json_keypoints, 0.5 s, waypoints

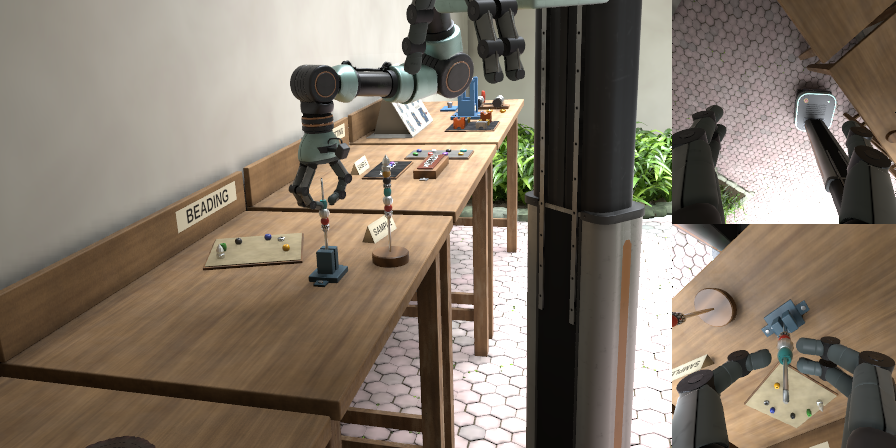R 269 -283 143, 0 0 -100, 97 25 0, 24, tips 0 -21 130, 12 20 131, -12 20 131. L 411 362 448, 0 0 -100, 0 -100 0, 126, tips 0 75 145, 12 -74 147, -12 -74 147. Base. Camera 819 946 501, -41 -87 -28, -90 44 -7
{"right": {"points": [268.8, -283.3, 263.0, 247.2, -288.4, 143.0, 289.9, -277.5, 143.0], "thumb": [0.0, -21.1, 129.9], "index": [11.5, 19.9, 131.0], "middle": [-11.5, 20.3, 131.2]}, "left": {"points": [411.3, 362.1, 568.2, 411.1, 289.0, 448.2, 411.1, 435.1, 448.2], "thumb": [0.0, 75.1, 145.4], "index": [11.5, -74.1, 146.5], "middle": [-11.5, -74.1, 146.5]}, "base": [0.0, 0.0, 0.000]}

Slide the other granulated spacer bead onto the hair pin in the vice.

{"right": {"points": [280.3, -344.0, 265.9, 258.5, -349.6, 146.0, 301.6, -338.1, 145.9], "thumb": [0.0, -21.0, 129.9], "index": [11.5, 20.1, 131.0], "middle": [-11.5, 20.6, 131.0]}, "left": {"points": [411.3, 362.5, 568.1, 411.1, 289.4, 448.1, 411.1, 435.5, 448.1]}}
